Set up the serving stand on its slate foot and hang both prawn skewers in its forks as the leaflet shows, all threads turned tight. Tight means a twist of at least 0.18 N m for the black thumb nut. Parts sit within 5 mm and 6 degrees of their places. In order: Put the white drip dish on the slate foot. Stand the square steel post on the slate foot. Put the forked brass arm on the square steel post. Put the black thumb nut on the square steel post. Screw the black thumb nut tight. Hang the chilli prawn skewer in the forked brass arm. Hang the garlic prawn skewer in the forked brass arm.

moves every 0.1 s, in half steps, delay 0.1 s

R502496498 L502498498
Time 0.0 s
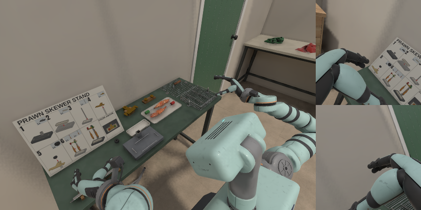C539 R573598404405522522513464592081t513490603i520589604m505590605e675633360 L459606308479541589594483531081t513510603i520411604m505411605e456604215

hold
Li501500500
Lm501500500
Li502500500m502500500
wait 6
Ri501500500
Rm501500500
Ri502500500m502500500
hold
hold
hold
hold
R502500498
R508508497498494502500e508506483 L500500496500504498500
R514516497498488504500e518510464 L498506496497508494500
R516526500499484512500e516530464 L497516508496518484500
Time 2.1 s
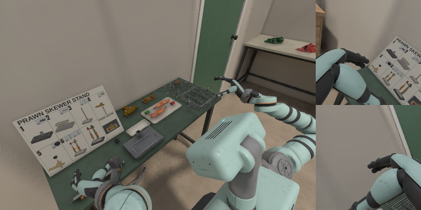C539 R573600404404521519511465593081t513490603i520589604m505590605e676633358 L459607308481542589594482529081t513510603i520411604m505411605e456605215

R515534507498480518500e509546473 L494524525496530476500
R503538514496476524500 L498526536503540468500
R488538517497474528500 L502524542512546461500
R461532516495474529500 L506510542522546458500
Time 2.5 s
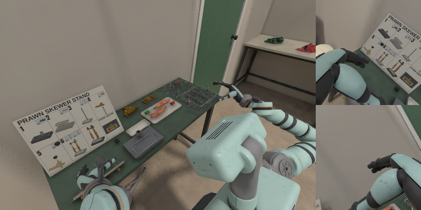C539 R575608406400505502501468595081t513490603i520589604m505590605e678643353 L460612315512542590592462505081t513510603i520411604m505411605e454612213

R433524511494476525500 L508494537532542455500
R406518502494474517500 L501478532539534452500
R389512491493474507500 L495464527547528451500
R381510480495476494500 L484454520551520451500
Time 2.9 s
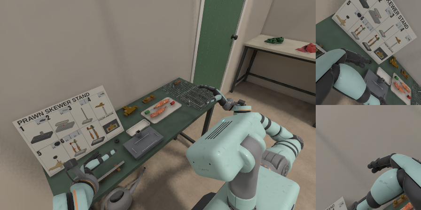C539 R557613407402488482486471595081t513490603i520589604m505590605e666659368 L462609323548509587570437467081t513510603i520411604m505411605e452621211

R383508472498478484500 L473446513553514448500
R390512469499482474500 L465444508553508448500
R396516470502488464500 L456446506551502449500
R411522477506496457500 L451450509549500445500
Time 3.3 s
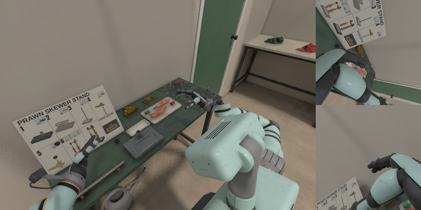C539 R531617400406501467467475591081t513490603i520589604m505590605e649655388 L455596327549456576540435436081t513510603i520411604m505411605e449632212

R428528485509500453500 L449456509546500443500
R444532486515502446500 L444462508542500441500
R460534482518502440500 L438468506540498440500
R478538478523500433500 L434478503538496438500
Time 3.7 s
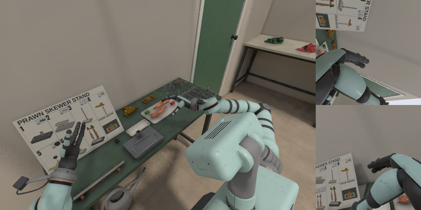C539 R515625396413537468459481589081t513490603i520589604m505590605e635635399 L441586328520418554514448416081t513510603i520411604m505411605e445642219

R491538475529494429500 L430486501534494436500
R499532466530484435500 L425498498530492435500
R504522459527476445500 L423508494527490433500
R505512465518478462500 L423520494525490431500
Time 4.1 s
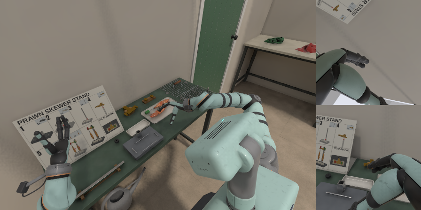C539 R513635390445579475444487582081t513490603i520589604m505590605e622624403 L424585328475408532497468405081t513510603i520411604m505411605e443640223

R504504476512482479500 L427532493521490430500
R505500487505490491500 L437540492519492430500
R504498496 L445544492517494430500
R502496498500500500500 L455548493517496430500
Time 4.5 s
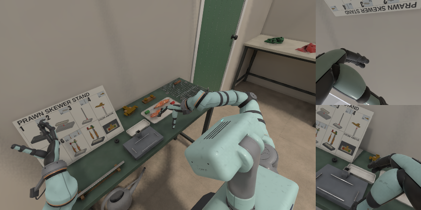C539 R514637386460588476434490574081t513490603i520589604m505590605e616621404 L406593326430430515492487401081t513510603i520411604m505411605e442641227

L467552491519498430500
L479550490519500430500
L489544487521502431500
L500536484523504433500
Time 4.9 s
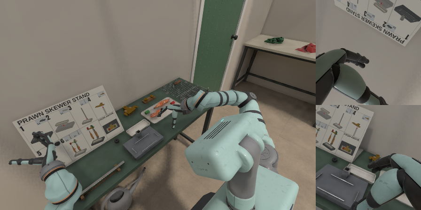C539 R514637386460588476434490574081t513490603i520589604m505590605e615621404 L398607324404475508490507401081t513510603i520411604m505411605e441644230

L512530483525506433500
L522520478530506435500
L527512473532506438500
L535500468534506440500
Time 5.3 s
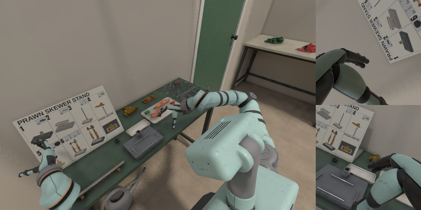C539 R514637386460588476434490574081t513490603i520589604m505590605e615621404 L401615320403523512496532405081t513510603i520411604m505411605e442647229

L541490464538508442500
L548478457542508443500
L553470450543506445500e509518485
L555464448541506450500
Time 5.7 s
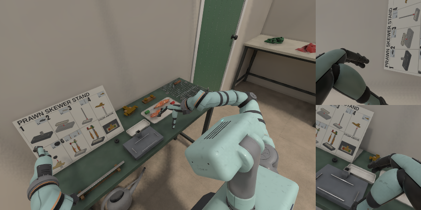C539 R514637386460588476434490574081t513490603i520589604m505590605e615621404 L409614313420553527508555417081t513510603i520411604m505411605e444649225

L551466451540506456500
L540474460529504469500
L525482473516502482500
L513490489507500491500
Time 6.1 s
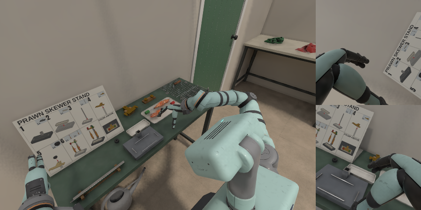C539 R514637386460588476434490574081t513490603i520589604m505590605e615621404 L421608303442565549526571435081t513510603i520411604m505411605e446653222

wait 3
L502496498
hold
R504496500 L504494498
R506494497 L504492498
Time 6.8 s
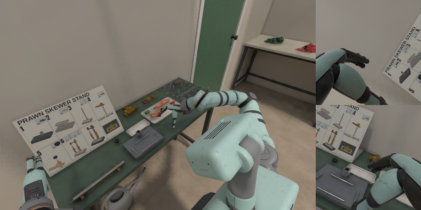C539 R514637386460588476434490574081t513490603i520589604m505590605e615621404 L422608302444566550528572436081t513510603i520411604m505411605e446653221

L504494498
hold
R502498500
hold
R496500504t500504501i500493501m500496500
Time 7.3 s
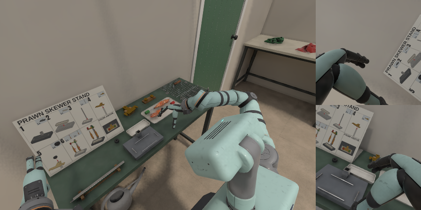C539 R515636386460588476434490574081t513490603i520589604m505590605e616621404 L422607302444566550528572436081t513510603i520411604m505411605e446653221

R486506516498498498500m500495500
R469516529t500504501i500493501m500495500
R452526545498498498500t500506500m500495500
R443534556496498498500t500503501i500499500m500499500
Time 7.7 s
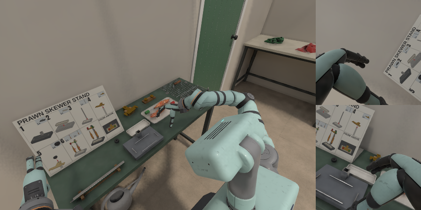C539 R511639389461588475433491574078t513493604i520582605m505585605e612623405 L422607302444566550528572436081t513510603i520411604m505411605e446653221

R440540560496498498500t500516502i500493501m500493500
R442542560498498498500t500501500i500501500m500499500
R445546556498498498500t500515501i500494501m500492500
R451548553498498498500t500493498i500503499m500501500
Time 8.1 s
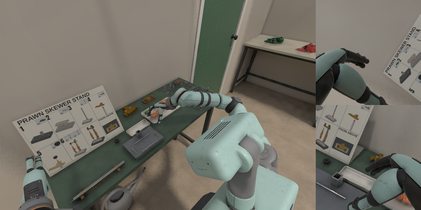C539 R497648402464589470431496572063t513503606i520578606m505580605e601631407 L422607302444566550528572436081t513510603i520411604m505411605e446652221

R457552549498498498500t500502500i500499500m500497500
R462554544t500492499i500504499m500503500
R464552542498500500500
R470548537
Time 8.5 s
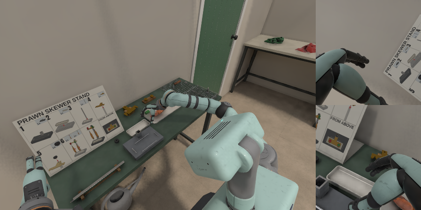C539 R487660413467589468429499571064t513502605i520579606m505578605e591639406 L422607302444566550528572436081t513510603i520411604m505411605e446652221

R479536528500500500500t500498499
R488520517
R497508506
hold
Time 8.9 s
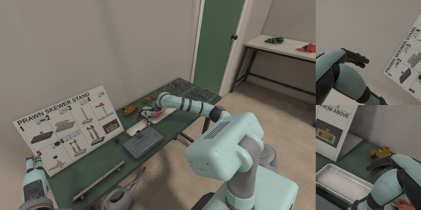C539 R481668420467588466429501570070t513499605i520581605m505581605e584643404 L422607302444566550528572436081t513510603i520411604m505411605e446652221

hold
hold
R500502498
R498508496
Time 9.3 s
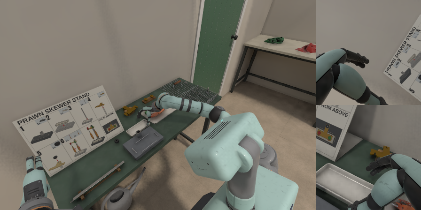C539 R481669420467588467429500570070t513498604i520581605m505581605e584644404 L422607302444566550528572436081t513510603i520411604m505411605e446653221

R495514494
R493520493
R493520493
R495520492t500504500i500497500m500497500
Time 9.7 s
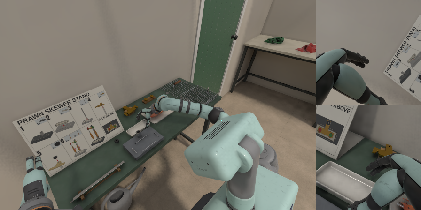C539 R479672419467588467429500570070t513498604i520581605m505581605e583646403 L422607302444566550528572436081t513510603i520411604m505411605e446653221

R497518494t500506500i500495500m500495500
R495524492t500507500i500495500
Rt499508501i500495500m500495500
Ri500495500m500495500
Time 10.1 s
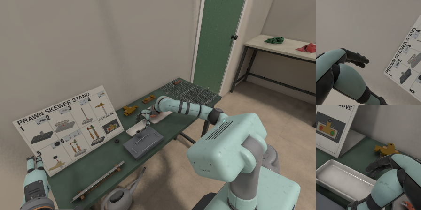C539 R479673418468588466429501570065t514499604i520577605m505577605e582646403 L423607302443566550528572437081t513510603i520411604m505411605e446653221

R491522495504500502500t499508501i500495500m500495500
Rt499508500i500495500m500495500
R493522495t499507501i500495500m500495500
Ri500495500m500495500
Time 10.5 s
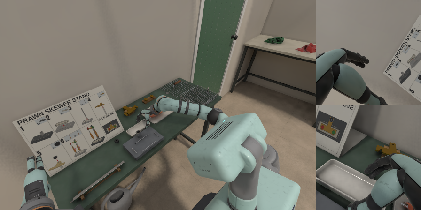C539 R479674418469588464427503569060t513499604i520571605m505571605e581646403 L423607302444566550528572436081t513510603i520411604m505411605e446653221

Rt499508501i500495500m500495500
Rt499507501i500495500m500495500
R495522494t499503501i500495500m500495500
Ri500495500m500495500
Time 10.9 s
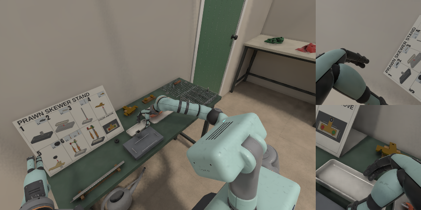C539 R479674418470588464427503569054t513498604i520565605m505565605e581646403 L423607302444566550528572436081t513510603i520411604m505411605e446653221

Ri500495500m500495500
R495518492t499502500i500495500m500495500
R497502492t499502500i500495500m500495500
R497482494i500495500m500495500
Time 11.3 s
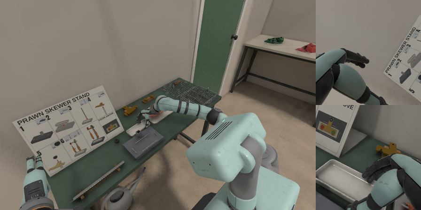C539 R478674418470588464428503569049t514497604i520559605m505559605e581646403 L422607302444566550528572436081t513510603i520411604m505411605e446653221

R498464496i500495500m500495500
R502454498i500495500m500495500
R506468497i500495500m500495500
Ri500495500m500495500
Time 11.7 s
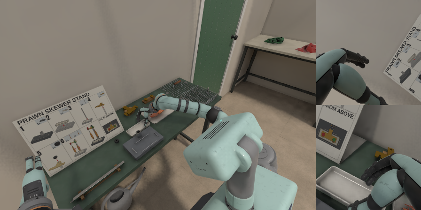C539 R477668418468589466428501570042t513499604i520553605m505553605e581643403 L422607302444566550528572437081t513510603i520411604m505411605e446652220

Ri500495500m500495500
Ri500494500m500494500
Ri500494500m500494500
Ri500494499m500494499
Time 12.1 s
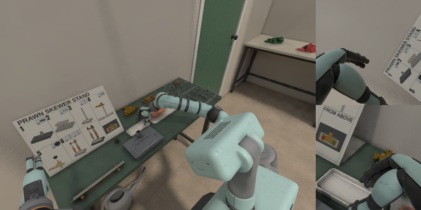C539 R478667418468589467428500570035t513499604i520547606m505547606e581643403 L422607302444566550528572436081t513510603i520411604m505411605e446652221

Rt500510500i499497498m500497498
Rt500505500i500498500m500498500
Rt500507500
Rt500508500
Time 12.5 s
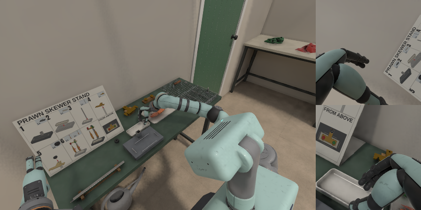C539 R478667418468589467428500570025t513505604i519542605m505542604e581643403 L422607302444566550528572437081t513510603i520411604m505411605e446652221

Rt500510500
Rt500510500
Rt500510500
Rt500509500
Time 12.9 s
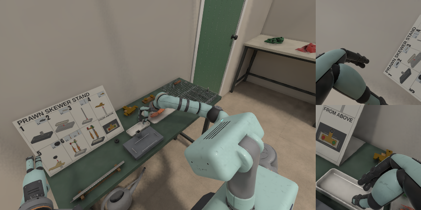C539 R478667418468589467428500570015t513514604i520542606m505542606e581643403 L422607302444566550528572437081t513510603i520411604m505411605e446652221

Rt500508500
Rt500508500
Rt500507500i500503500m500506500
Rt499500500i500509499m500514500
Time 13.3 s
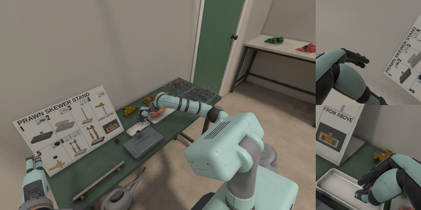C539 R478667418468589467428500570006t513523605i520542606m505542606e581643403 L422607302444566550528572436081t513510603i520411604m505411605e446652221

R502494500t500492500i500518500m500518500
R502492500t500485500i501523500m500520500
R504492498t500482500i500520500m500519500
R504490498t500481500i500521500m500519500
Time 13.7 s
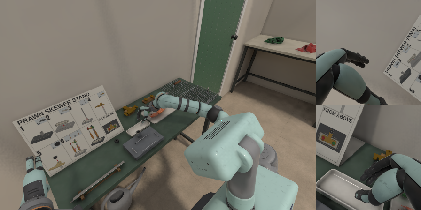C539 R478666418468589467428500570025t513520605i520556606m505559606e581642403 L422607302444566550528572436081t513510603i520411604m505411605e446653221

R504490500t500484500i500517500m500516500
R506498503
R511508509500502502500i500506499
R515514513
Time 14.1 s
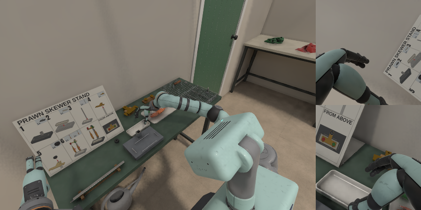C539 R478665418468589467428500570066t513500605i520579606m505579606e581642403 L422607302444566550528572437081t513510603i520411604m505411605e446653221

R517518512
R513512507
R506502501
hold
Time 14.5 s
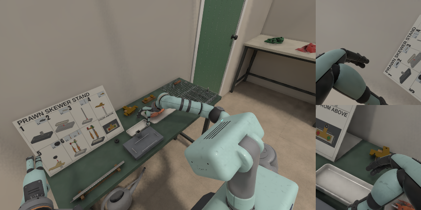C539 R481669421467588467429499570070t513498605i520581605m505580606e584644404 L422607302444566550528572436081t513510603i520411604m505411605e446653221

hold
R500506496
R495514492
R493522491
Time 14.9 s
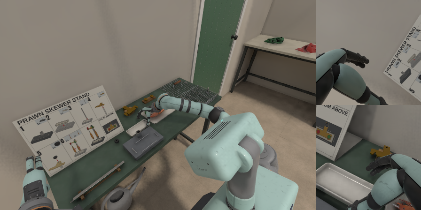C539 R480671420467588467429499570070t513498605i520581605m505580606e584645404 L422607302444566550528572436081t513510603i520411604m505411605e446653221

R491526489t500502500i500496500m500498500
R493522491t500504500i500494500m500496500
R495524490500500498500i500494500m500496500
R493526491t499506500i500494500m500495500
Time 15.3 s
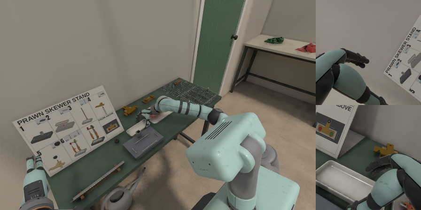C539 R479673419467588466429500570067t513498604i520576605m505578606e582647403 L423607302443566550528572437081t513510603i520411604m505411605e446653221

Rt499506500i500494500m500495499
Rt500507500i500494500m500495499
Rt500508501i500494501m500495500
R493524493504504504500i500494500m500495500
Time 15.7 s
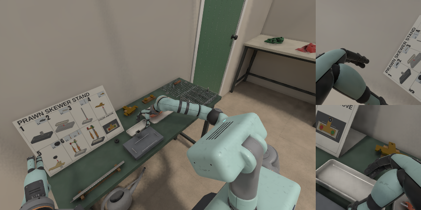C539 R479674419469588465428503570060t513499604i520570605m505573605e581646403 L423607302444566550528572436081t513510603i520411604m505411605e446653221

Ri500495500m500495500
Ri500495499m500495500
Ri500495500m500495500
Rt501503500i500495500m500496500
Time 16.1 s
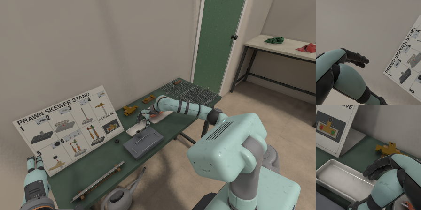C539 R479674418469588464428503570054t512499604i520563605m505566605e581646403 L423607302443566550528572436081t513510603i520411604m505411605e446653221

Ri500496500m500495500
Ri500495500m500496500
R493522495i500495500m500496500
R493514495m500496500
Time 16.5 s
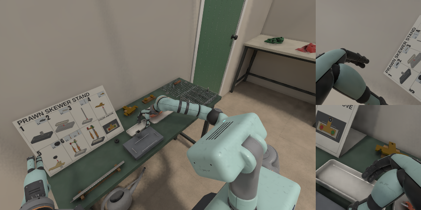C539 R479674418469588464428503570048t512499604i520558605m505561605e581646403 L423607302443566550528572436081t513510603i520411604m505411605e446653221

R493502493i500495500m500496500
R495484494i500495500m500496500
R498466498i500495500m500496500
R504460498i500495500m500496500
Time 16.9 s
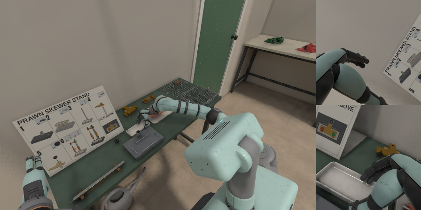C539 R477672418468589466429502570040t513501604i520552605m505556605e581646403 L421608302444566550528572436081t513510603i520411604m505411605e446653221

R506470497i500495500m500496500
R504484500i500495500m500496500
Ri500495500m500496500
Ri500495500m500496500
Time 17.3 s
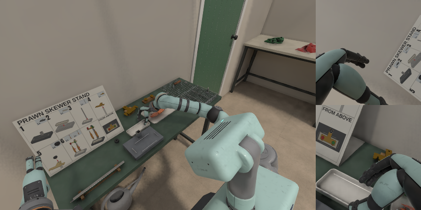C539 R478667418467588467429500571035t513501604i520546605m505552605e581643403 L422607302444566550528572437081t513510603i520411604m505411605e446652220

Rm500496500
R504498498m500495500
Rm500495500
Rm500495500
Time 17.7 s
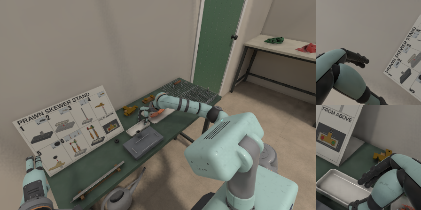C539 R478667418467588467429500571030t513501604i520542606m505547605e581643403 L422607302444566550528572437081t513510603i520411604m505411605e446652221

Rt500504501i499499500m501500500
Rt500510501i499497499m500499499
Rt500503500i500499500m501500500
Rt500506500m500497500
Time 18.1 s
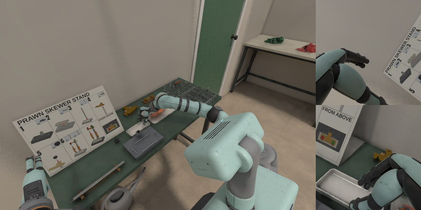C539 R478667418467588467429500571023t513507605i520541605m505544605e581643403 L422607302444566550528572437081t513510603i520411604m505411605e446652221

Rt500508500
Rt500510500
Rt500511500
Rt500510500
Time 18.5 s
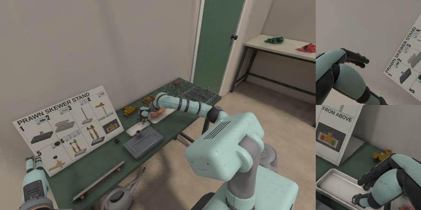C539 R478667418467588467429500571014t513515605i520541605m506542605e581643403 L422607302444566550528572437081t513510603i520411604m505411605e446652221

Rt500509500
Rt500508500
Ri500508500m500510500
R502496500t499498499i500515500m500516500
